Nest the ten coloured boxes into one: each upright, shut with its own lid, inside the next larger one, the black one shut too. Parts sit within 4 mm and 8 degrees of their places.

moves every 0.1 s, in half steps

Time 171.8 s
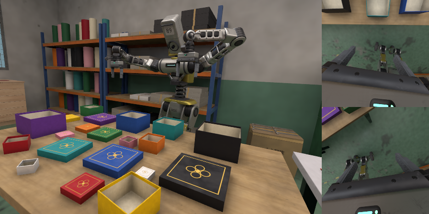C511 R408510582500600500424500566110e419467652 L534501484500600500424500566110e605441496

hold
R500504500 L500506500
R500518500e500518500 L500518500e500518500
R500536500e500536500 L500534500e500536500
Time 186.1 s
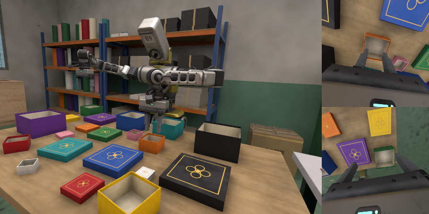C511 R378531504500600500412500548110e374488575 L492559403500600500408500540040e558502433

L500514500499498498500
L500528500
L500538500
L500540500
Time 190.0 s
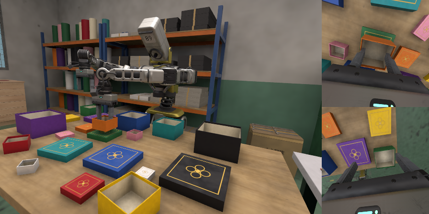C511 R378531504500600500412500548110e374487575 L434559430500600500408501539057e506502442

L498520501
L500518500
L500514500
L500510500
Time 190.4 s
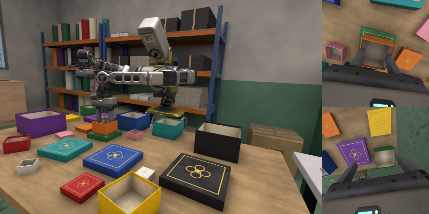C511 R378531504500600500412500548110e374488575 L434563430501600499408501539057e505504442

L500508500
L500506500
hold
hold
L500500500500500500490
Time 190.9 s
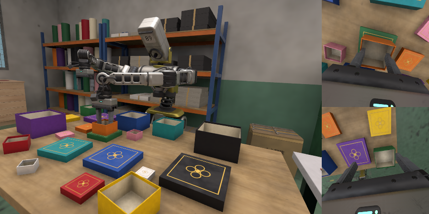C511 R378531504500600500412500548110e374487575 L434564430501600499408501539057e505505442

hold
hold
hold
L500492500
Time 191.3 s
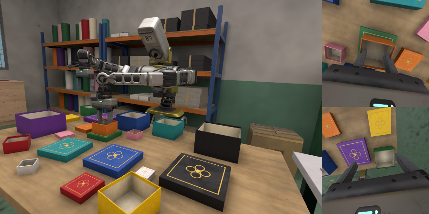C511 R378531504500600500412500548110e374488575 L434563430501600499408501539047e505505442

L500480500
L512462498e513476491
L534448495e536466478
L561450492500502500475e563472469
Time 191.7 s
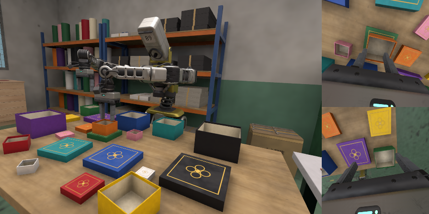C511 R378531504500600500412500548110e374487575 L437556430500600499408501539047e509501440

L589468488e591484462
L606486486e608492464
L613490487e610494472
L613490487502502499500e609496482
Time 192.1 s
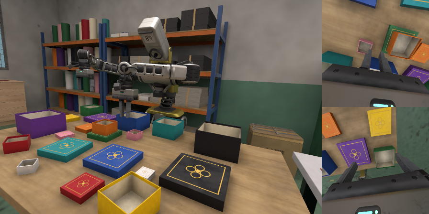C511 R378531504500600500412500548110e374488575 L462551427500600499408500540022e531498433

L613490487e612496492
L613490487502502499500
L613492487502502499500
L612490485
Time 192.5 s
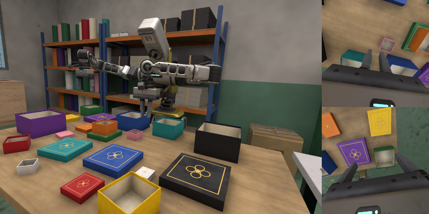C511 R378531504500600500412500548110e374488575 L486549424500600500409500542022e554498433

L612490485502502499500
L613490487
L611492488499502498500e597494541
L611490488
